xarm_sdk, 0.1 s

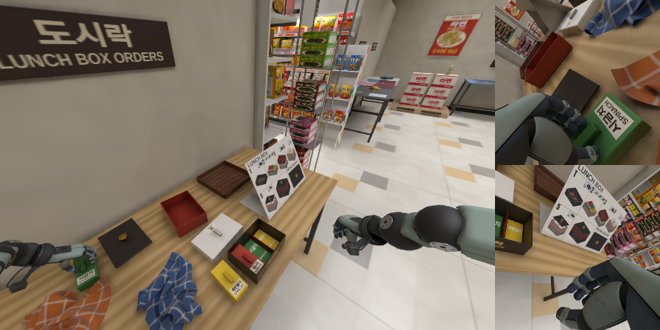R 471 -250 222, 0 0 -100, 98 18 0, 21, tips 13 23 104, 18 56 106, 3 56 105, -10 57 102. L 428 609 47, 0 0 -100, -73 68 0, 29, tips 12 -18 105, 18 -60 105, 3 -61 105, -10 -61 102. Base. Camera 141 6 695, 83 5 -55, 7 -100 0
right.set_servo_cartesian([471.0, -249.5, 222.0, 179.7, -0.1, 100.2])
right.set_gripper_position(218)
right.move_thumb(12.8, 22.6, 104.4)
right.move_index(18.0, 55.5, 105.7)
right.move_middle(3.4, 56.2, 105.5)
right.move_ring(-10.4, 56.8, 102.0)
left.set_servo_cartesian([428.1, 608.6, 47.1, 179.8, 0.0, -132.9])
left.set_gripper_position(310)
left.move_thumb(12.0, -18.5, 104.6)
left.move_index(17.6, -60.2, 105.2)
left.move_middle(3.5, -60.8, 105.0)
left.move_ring(-10.4, -61.2, 102.2)
base.move(0.0, 0.0, 0.0)

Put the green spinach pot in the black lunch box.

right.set_servo_cartesian([471.5, -248.9, 222.1, 179.8, 0.0, 100.2])
right.set_gripper_position(225)
right.move_thumb(12.8, 22.1, 104.6)
right.move_index(18.0, 55.7, 105.8)
right.move_middle(3.5, 55.8, 105.9)
right.move_ring(-10.9, 57.1, 102.5)
left.set_servo_cartesian([427.6, 608.6, 44.7, 179.8, -0.1, -133.0])
left.set_gripper_position(262)
left.move_thumb(13.0, -22.4, 104.5)
left.move_index(17.6, -57.6, 105.1)
left.move_middle(3.5, -57.8, 105.0)
left.move_ring(-10.4, -57.7, 102.2)
base.move(0.2, -0.1, 0.0)
